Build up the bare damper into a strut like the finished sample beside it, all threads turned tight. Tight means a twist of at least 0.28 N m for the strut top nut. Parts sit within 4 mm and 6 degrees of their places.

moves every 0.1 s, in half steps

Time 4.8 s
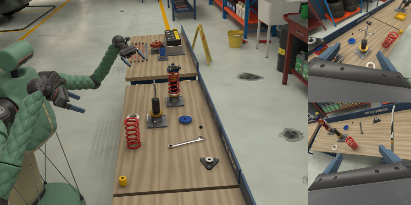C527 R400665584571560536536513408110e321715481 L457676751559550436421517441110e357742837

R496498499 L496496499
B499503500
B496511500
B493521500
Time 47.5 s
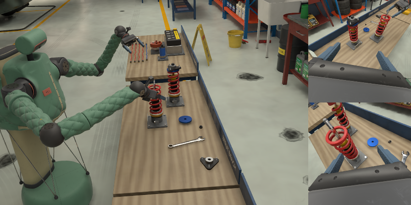C527 R488709679545557568583501445102e360694569 L453676822559550437422516440110e353742906

R568564459500496498500
R569568472500494498500
R570572488502494498500
R568574506502496498500
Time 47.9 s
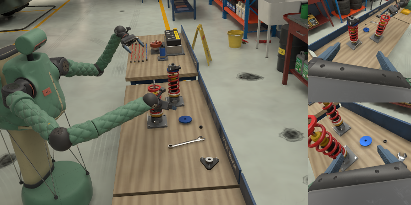C527 R503725674542556571586501448102e367705576 L453676822559550437422516440110e353742906

R564574524502496498500
R559570541503494497500
R553566556
R549562566500496498500
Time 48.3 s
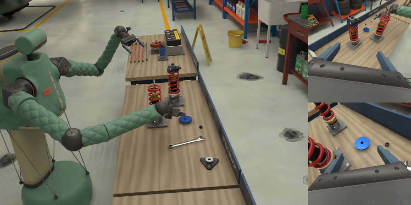C527 R516740684540555573587501452102e377715589 L453676822559550437422516440110e353742906

R545558569500496498500e555532585
R542560570502496498500e553532589
R540554564502496498500e547532588
R533544554e540530582
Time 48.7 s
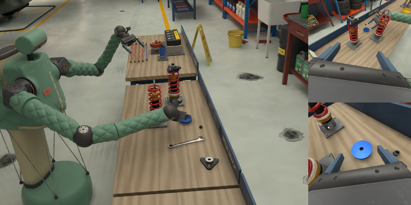C527 R525753698538554576589501455102e387721605 L453676822559550437422516440110e353742906

R523528536
R510514519
hold
R498496502
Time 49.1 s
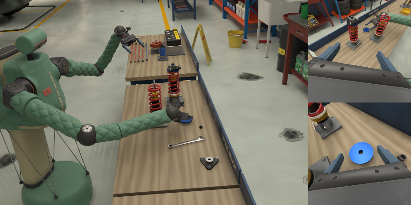C527 R528756701538554575589500455102e389723611 L453676822559550437422516440110e353742906

hold
R498496500500498500500
R498496500
R498496500
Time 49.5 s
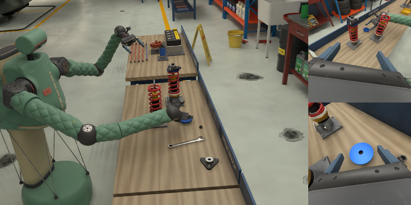C527 R528756702537554576590501456102e390723612 L453676822559550437422516440110e353742906

R500500502
R504508511500500498500
R508520520
R513528527
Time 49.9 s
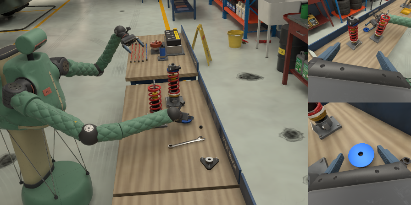C527 R529760705537553576590500456102e391725615 L453676822559550437422516440110e353742906

R511530525
R505526515
R500518502
R498506500
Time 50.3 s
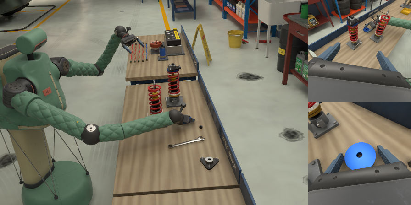C527 R531765707537553576590500456102e392728619 L453676822559550437422516440110e353742906

R498498500500500498500
hold
R496496499500500500476
hold
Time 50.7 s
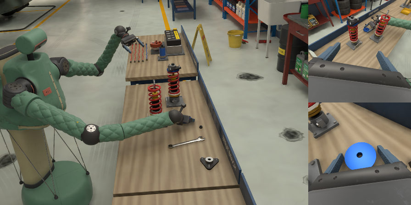C527 R531765708537553576590500456102e392728619 L453676822559550437422516440110e353742906

hold
hold
hold
hold
R498488500
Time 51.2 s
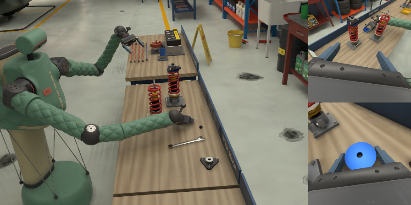C527 R531765708537553576590500456087e392728619 L453676822559550437422516440110e353742906

R498476498
R497450497500502498500
R495422493
R494398489502506500500
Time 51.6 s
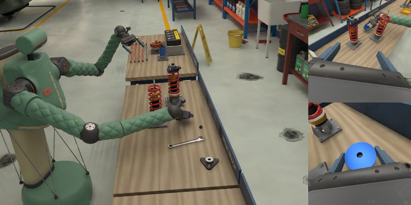C527 R531754707539553575589499455087e392724617 L453676822559550437422516440110e353742906

R494384482502510500500
R490382479500512500500
R490384478500512500500
R490382479500514500500
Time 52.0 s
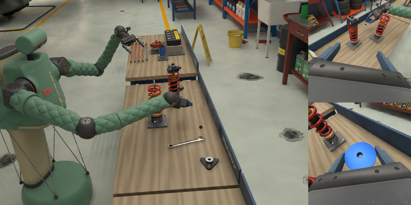C527 R529730703545553572585500447087e391710608 L453676822559550437422516440110e353742906

R490380478500514500500
R490380478500514500500
R490380478500514500500e499430487
R488382479500514498500e497424487
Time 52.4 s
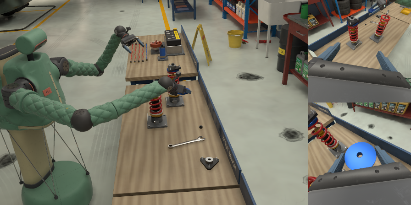C527 R528706699552553566579500438087e389694601 L453676822559550437422516440110e353742906

R486384479500514498500e498428491
R478388481500516500500
R457396493500516500500
R432420502500518500500
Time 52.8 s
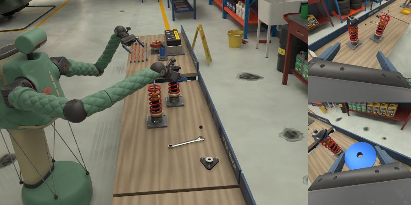C527 R522685696560553560571499429087e385678595 L453676822559550437422516440110e352742906

R412450518500518500500
R398480529500518500500
R394506535500516500500
R396516537502514500500e474472478
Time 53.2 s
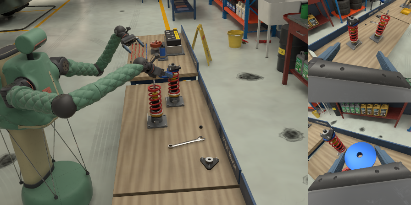C527 R501682703568553552561499421087e375665586 L453676822559550437422516440110e352742906

R405520535502512500500e481486484
R418518530500510500500e488494489
R442510520500506502500e498502498
R465506513500504502500e503504503
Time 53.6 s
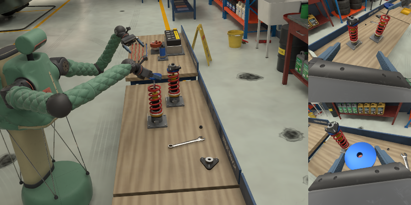C527 R486686708570553547556500417087e371662582 L453676822559550437422516440110e353742906

R483500503e505502505
R494496499
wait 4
R497496497
hold
hold
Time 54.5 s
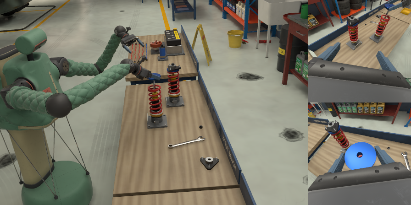C527 R485686709571553547556500417087e371662582 L453676822559550437422516440110e353742906

hold
R496502499
R498510500
R498516500
R496518499
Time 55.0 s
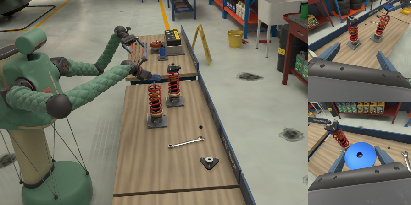C527 R486688709571553547556500417087e371663582 L453676822559550437422516440110e353742906

R496522499
R496530499
R496538499
R497538497e509526504
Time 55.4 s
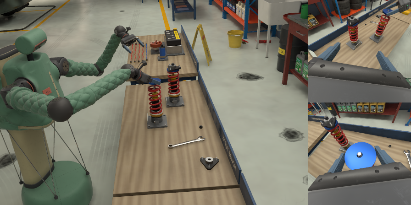C527 R485695709571553547555500417087e372668581 L453676822559550437422516440110e353742906

R498534498e507520504
R496530499e509520506
R496524499e509520506
R496514499e509518506
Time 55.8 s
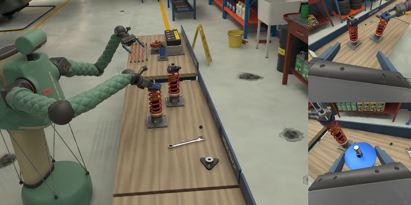C527 R485703709571553547556500417087e372671581 L453676822559550437422516440110e353742906

Re507510506
hold
hold
hold
R498500500500500500516
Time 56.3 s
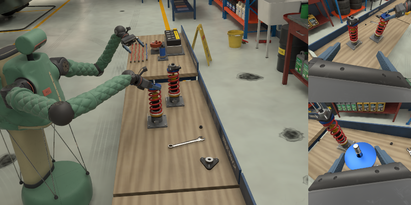C527 R485703709571553547556500417087e372672581 L453676822559550437422516440110e353742906

hold
hold
hold
R497496497
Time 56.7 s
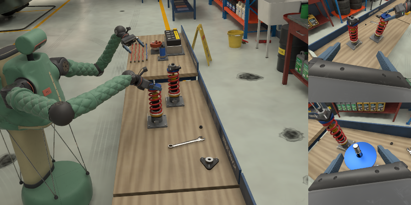C527 R486704709571553547556500417103e372672581 L453676822559550437422516440110e353742906

R486488491
R473478482
R453462470
R437450458e455474462
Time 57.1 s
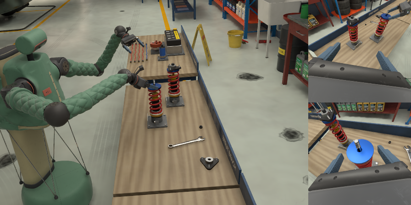C527 R479699704571553547555500417103e368671577 L453676822559550437422516440110e353742906

R432446447e443472453
R437452440500500500496e442482455
R466474429500502500500e449496460
R502504425500506500492e465508472
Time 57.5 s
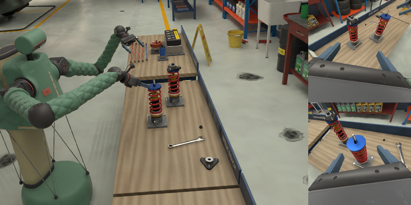C527 R469691691571553546554500416095e354666566 L453676822559550437422517440110e353742906

R536530418500508500500e479522481
R557544416500508500496e490530488
R563548417500508500500e501532496
R563546417500508500495e504530499
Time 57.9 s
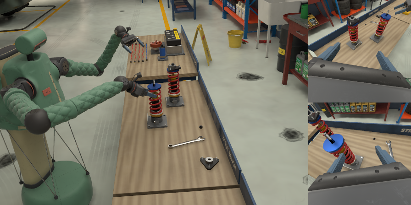C527 R481701674574553542549500413086e350671562 L453676822559550437422516440110e353742906

R562546419500508500500e504528499
R563550415500508500496e508530502
R563548417500508498500e511530504
R562548419500508498496e515530507
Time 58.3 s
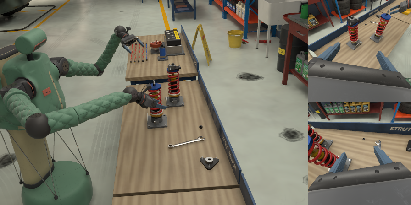C527 R495712657576553538545500411078e350676562 L453676822559550437422516440110e353742906

R563548417500508500500e518530510
R563548417500510500496e520526512
R563548415500510500500
R562546419500508500496
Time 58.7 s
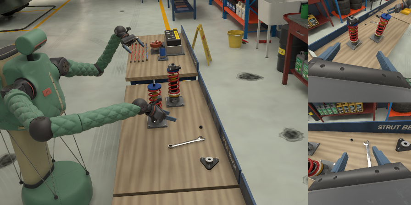C527 R509723639578553533539500408070e352682563 L453676822559550437422516440110e353742906

R565546418500508500500
R562550419500508498495
R562546419500508498500e539536529
R563548417498510500496
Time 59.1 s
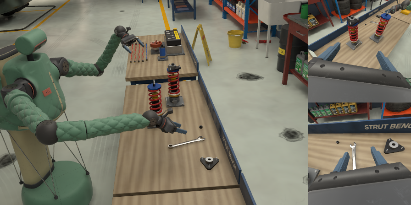C527 R522733622580553529534500406061e358688567 L453676822559550437422516440110e353742906

R563546415498510500500
R563550417500508500496
R563548417500508498500
R562546421500508498496
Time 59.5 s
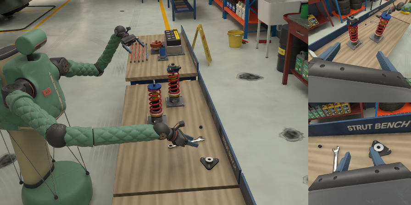C527 R536744604581553524529500404053e365698574 L453676822559550437422516440110e353742906

R558544422500510498500
R554542430500508500500
R540532447500506500500
R523518470
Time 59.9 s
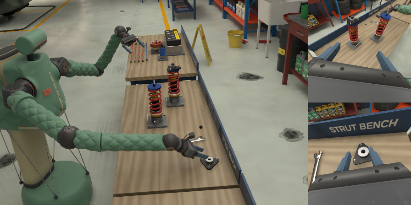C527 R547753591582553521525500403053e374708584 L453676822559550437422516440110e353742906

R508504483
hold
hold
hold
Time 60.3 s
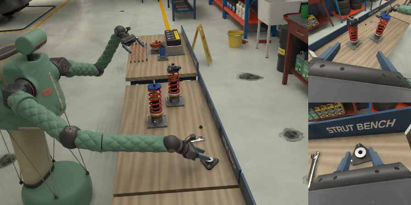C527 R547753590582553521524500403053e376709586 L453676822559550437422516440110e353742906

R507506506500502500500
R519516508
R526528512
R525534507
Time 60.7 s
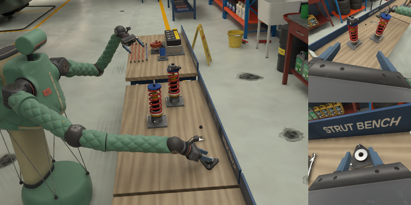C527 R552758592582553520524500403053e380712592 L453676822559550437422516440110e353742906

R515530505
R503520503
R498508502
R496500499498502500500
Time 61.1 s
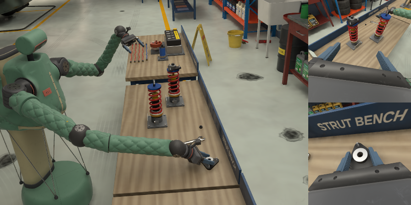C527 R554763592582553520523500403053e384715598 L453676822559550437422516440110e353742906

hold
R494494499500500500480
hold
hold
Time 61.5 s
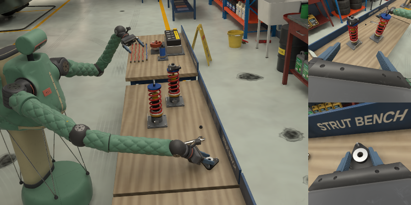C527 R554763592582553520523500403053e384715598 L453676822559550437422516440110e353742906

hold
hold
hold
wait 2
R496492501
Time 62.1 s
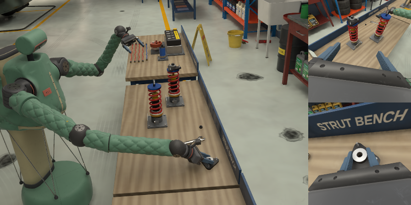C527 R554763592582553520523500403040e384715598 L453676822559550437422516440110e353742906

R496482501
R496464501
R490436510
R481414522500502498500
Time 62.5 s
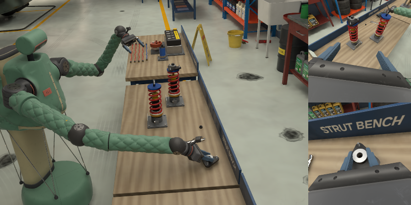C527 R554758593582554520523500403039e383711595 L453676822559550437422516440110e353742906

R470408543498504498500
R458416561500506500500
R454428574500506500500
R449434577500506500500e483420474 Le502494500
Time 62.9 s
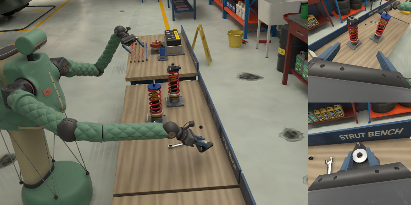C527 R547741605583553516519499402039e375695583 L453676822559550437422516440110e353742906

R449438577500504500500e487428483
R448436579502504500500
R448438579502506500500
R451436577500506500500
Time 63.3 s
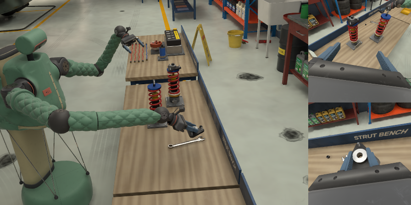C527 R537728621584553513515500401039e370680578 L453676822559550437422516440110e353742906

R451438577500506500500
R453438578500506500500
R452436582500506500500
R453436578500506500500e508470512
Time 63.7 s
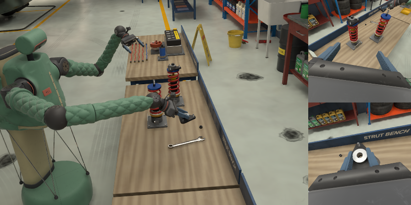C527 R527716637584553509511499401039e367674576 L453676822559550437422516440110e353742906

R450436579500506500500
R451434577500506500500
R450438579
R451438575500504500500e516470522
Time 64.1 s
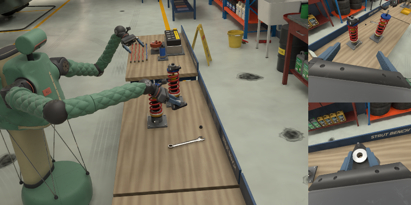C527 R517703654585553505507499400039e367667577 L453676822559550437422516440110e353742906

R451438577500506500500e519468527
R451436577500506498500e518464528
R450438579500506498500
R448440581500506500500
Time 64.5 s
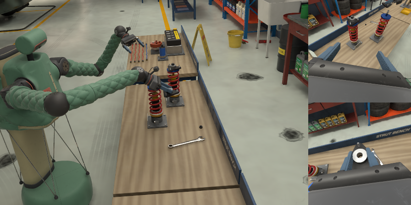C527 R507691671585552501502499400039e370659582 L453676822559550437422516440110e353742906

R448452583502506500500
R445460584502506500500e529468545
R442472590500506500500
R442482588500506500500
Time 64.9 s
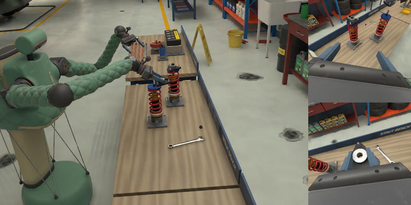C527 R496683689585553498498500400039e374651589 L453676822559550437422516440110e353742906

R447492585500506500500
R453498576500506500500e534488550
R462502555e528494541
R474502533e520498529
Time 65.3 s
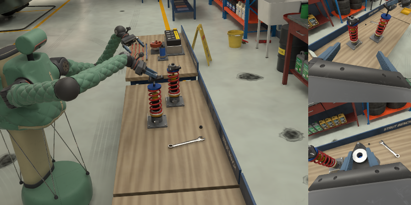C527 R487683705585553494494500400039e379648597 L453676822559550437422516440110e353742906

R487500514
hold
hold
hold
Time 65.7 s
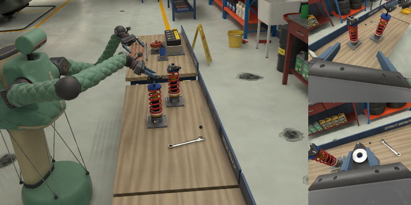C527 R486684707584553495494500400039e380648598 L453676822559550437422516440110e353742906

R498496500500498498500
R500498500500492498500
R500500498500490500500
R499502496500490500500
